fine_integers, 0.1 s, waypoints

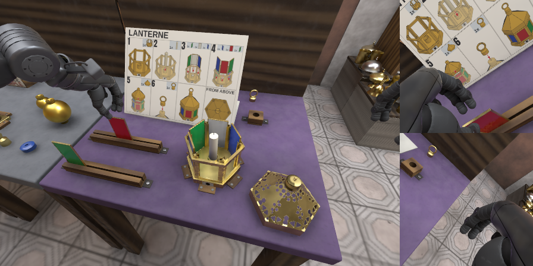R 490 -315 205, 0 0 -100, 100 1 0, 48, tips 15 15 125, 23 78 126, 6 79 126, -10 40 66, -21 39 60. L 572 303 139, 0 0 -100, -99 14 0, 19, tips 15 -30 124, 24 -64 125, 6 -64 125, -10 -40 66, -22 -39 60. Base. Head 6 32. Camera 189 10 451, 71 10 -70, 11 -99 -2
48993,-31482,20461,22127,22283,-42,4801,1512,1530,12459,2347,7810,12561,645,7852,12587,-982,4010,6606,-2147,3930,5966,57210,30308,13868,20601,-23701,-37,1935,1517,-2968,12394,2391,-6367,12534,640,-6437,12536,-980,-4003,6598,-2153,-3938,5962,0,0,0,1133,5603

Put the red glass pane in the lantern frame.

48988,-31517,20453,22128,22285,-37,4761,1523,1506,12459,2326,7858,12557,642,7858,12583,-984,4013,6621,-2133,3858,5897,57442,30311,12513,20601,-23700,-33,1400,1517,-3268,12394,2391,-5967,12534,640,-6037,12536,-982,-4007,6612,-2137,-3891,5978,1,-29,4,1143,5619
